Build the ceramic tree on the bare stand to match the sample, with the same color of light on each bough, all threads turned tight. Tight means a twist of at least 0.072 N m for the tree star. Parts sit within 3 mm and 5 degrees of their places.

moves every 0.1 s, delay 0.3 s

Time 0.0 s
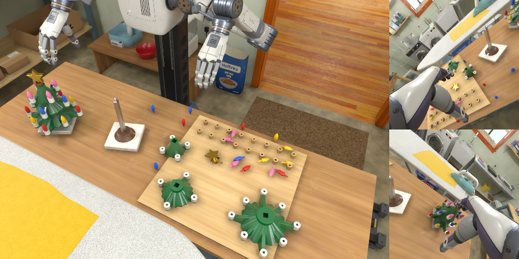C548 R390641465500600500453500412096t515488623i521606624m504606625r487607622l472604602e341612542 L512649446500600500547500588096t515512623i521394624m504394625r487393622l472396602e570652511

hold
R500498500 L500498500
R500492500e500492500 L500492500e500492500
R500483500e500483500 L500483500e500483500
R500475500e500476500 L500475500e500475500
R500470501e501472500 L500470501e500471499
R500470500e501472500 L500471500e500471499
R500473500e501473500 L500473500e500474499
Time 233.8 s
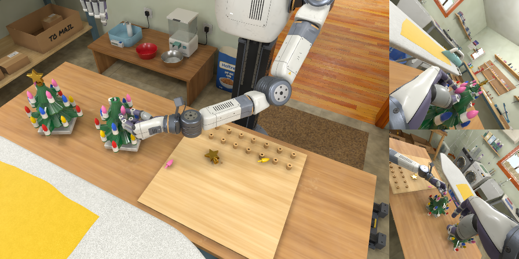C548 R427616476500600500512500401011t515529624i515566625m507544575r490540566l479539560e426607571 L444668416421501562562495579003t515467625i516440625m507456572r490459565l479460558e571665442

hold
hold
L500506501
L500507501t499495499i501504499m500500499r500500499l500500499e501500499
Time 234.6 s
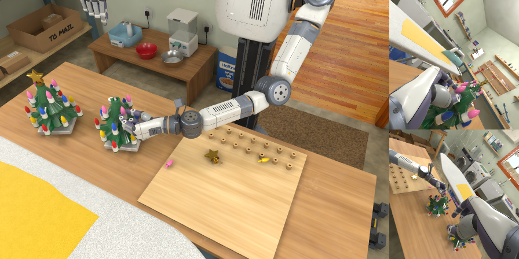C548 R427615476500600500512500401011t515529624i515566625m507544575r490540566l479539560e426607571 L444669417421500561561495579004t516467625i516440625m507456572r490459565l479460558e570665443

Lt497492498i500508498m500500497r500500497l501499498
L500508500t498484495i502516495m500500497r500499498l500499498
L500510500t500475490i504524490r500499498l500500498
L500511501m500499497r500499498l500500498
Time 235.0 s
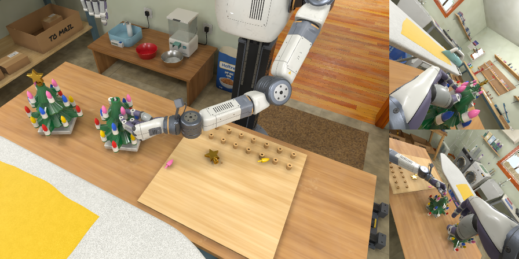C548 R427615476500600500512500401011t515529624i515566625m507544575r490540566l479539560e426607571 L444669417421500562561495579003t517466624i516440625m507456569r490459561l479460556e570665442

Lt500483493i503517493r499499498l500499498
Lt498490496i502513495m500499498r499499498
Lt498492497i501511496l500499499
Lt494497499i497505498r500499499
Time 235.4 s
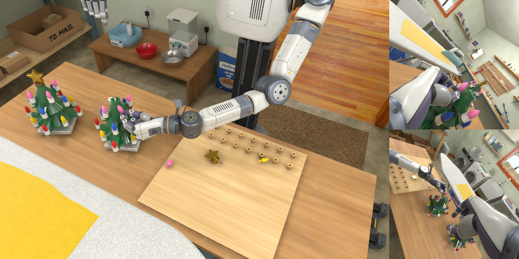C548 R428615476500600500512500401011t515529624i515566625m507544575r490540566l479539560e426607571 L444669416421500562561496579000t518458623i516446624m507456565r490458558l479459553e570665442

Lt496499500i498503499m500500501
Lt496500500i499503499r500500501l500501501
Lt496500500i499501499m500501502
Lt497502500i499499500m500501502r500501502l501501502
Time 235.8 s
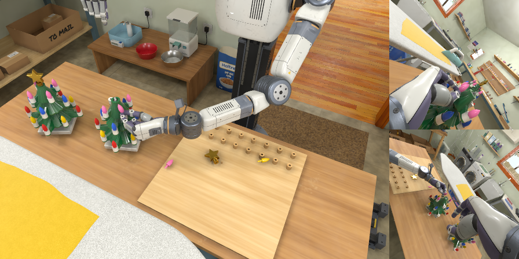C548 R428615476500600500512500401011t515529624i515566625m507544575r490540566l479539560e426607571 L444669416421500562561496579000t519458623i518445625m507455564r490457557l478458552e570665443

L500509500m500501503r500501503l501501502e503499496
L500506500m500501503r500501503l501501503e505498494
L500503500t497498499i500502499e505497492
L500501500t498496499i500503499m500500499r500500499l500499500e505497493
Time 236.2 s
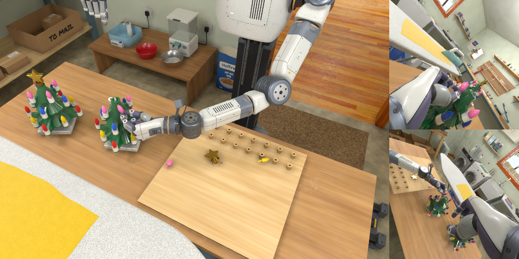C548 R428615476500600500512500401011t515529624i515566625m507544575r490540566l479539560e426607571 L444669417421500562562496579000t519460623i517445624m507456566r490458558l478459553e570665442

L500498500l500499498e504496493
L500496500t498497499e503496494
L500496500i500504499
Lt499498499i500503499
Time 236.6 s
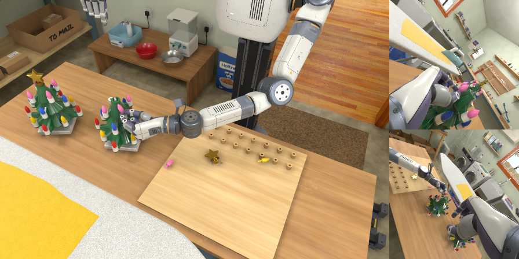C548 R427615476500600500512500401011t515529624i515566625m507544575r490540566l479539560e426607571 L444668417421501562562495579000t518460623i517445624m507457568r490459561l479460555e572663440

L500499500t499502501i500499500
Li500499500m500500501r500500501l501500501
Lt499505502i499496502m500500504r500501504l501501503
Ll500501503
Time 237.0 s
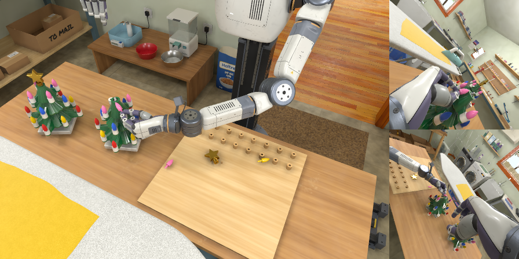C548 R427615476500600500512500401011t515529624i515566625m507544575r490540566l479539560e426607571 L444667417421501562562495579000t516458622i517447624m507456567r490459559l478459553e572662438

hold
Lm499500502r500500502l500500502
Lm499500502r500500502
Lm500500502r500500502l500500502
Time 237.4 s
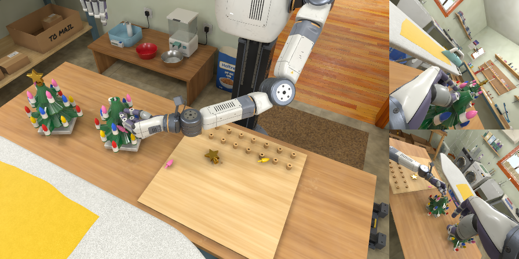C548 R427615476500600500512500401011t515529624i515566625m507544575r490540566l479539560e426607571 L444667417421501562562495579000t515463624i516443626m507457570r490460562l479460556e572662438

Lm500500502r500500502
Lm500500502
Ll501500501
hold
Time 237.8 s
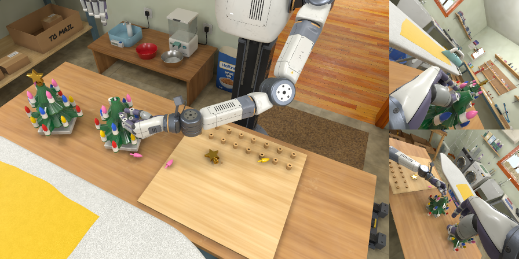C548 R427615476500600500512500401011t515529624i515566625m507544575r490540566l479539560e426607571 L444667417421501562561495579000t515464625i516442626m506457572r490460564l478460558e573662438

Ll501501501
hold
hold
hold
